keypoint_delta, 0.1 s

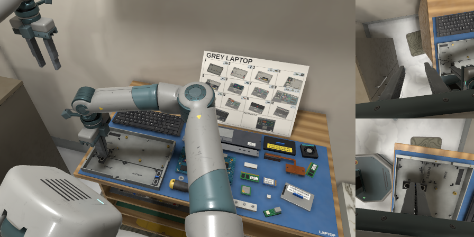R -279 805 604, 0 100 -1, 28 0 96, 3. L -455 542 796, 1 100 0, 96 -1 -27, 52. Base. Camera 1696, 0 72 70, 100 0 0

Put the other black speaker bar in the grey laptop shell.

R451502496500499506497499498 L500500500 B500500500
